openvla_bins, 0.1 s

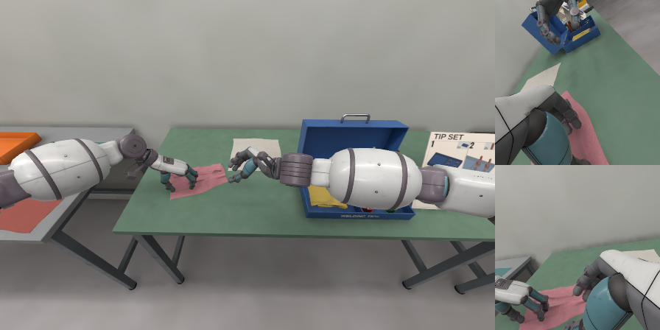R -51 25 673, -75 47 46, 0 -70 71, 45, tips 21 25 153, 30 91 155, 6 91 154. L -278 90 789, 0 71 70, -96 20 -21, 55, tips 21 -20 153, 30 -96 155, 6 -96 154. Base. Head 0 44. Camera 646, 0 -72 -69

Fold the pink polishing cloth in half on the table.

128 128 128 128 128 128 97 128 128 128 128 128 128 128 128 128 128 128 128 128 128 128 118 128 128 128 128 128 128 128 128 128 128 128 128 128 128
